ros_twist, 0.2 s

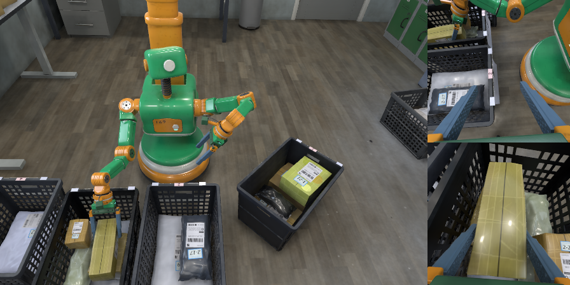R 587 -212 241, 61 7 -79, 11 -99 0, 80. L 346 147 453, 0 -57 -82, -100 0 0, 80. Camera 1095 147 1268, -70 5 -71, 4 100 4

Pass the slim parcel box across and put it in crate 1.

right_twist: {linear: {x: 0.019, y: 0.002, z: -0.045}, angular: {x: 0.00, y: 0.00, z: 0.00}}
right_gripper: {position: 0.080}
left_twist: {linear: {x: 0.000, y: 0.000, z: 0.000}, angular: {x: 0.00, y: 0.00, z: 0.00}}
left_gripper: {position: 0.080}
